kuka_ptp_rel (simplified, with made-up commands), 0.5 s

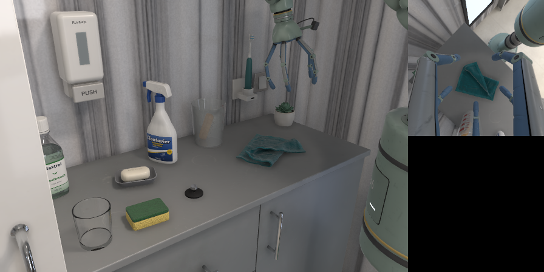R joints 51 16 -6 12 -3 31 -83, 343 -388 256, -26 -1 -97, 74 64 -21, 127, tips 0 -70 192, 67 -22 192, 41 56 192, -41 56 192, -67 -22 192. Torso joints 249. Camera 354 778 535, 23 -89 -39, -97 -25 0

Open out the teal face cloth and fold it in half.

PTP_REL {A1 -1.90, A2 -0.66, A3 3.81, A4 4.84, A5 -1.98, A6 -6.85, A7 -1.82}
GRIP(97.1)
SET_thumb({thumb_x 0.0, thumb_y 12.5, thumb_z 0.0})
SET_index({index_x -18.0, index_y 5.7, index_z 0.0})
SET_middle({middle_x -11.3, middle_y -14.9, middle_z 0.0})
SET_ring({ring_x 9.8, ring_y -13.6, ring_z 0.0})
SET_little({little_x 16.9, little_y 4.5, little_z 0.0})
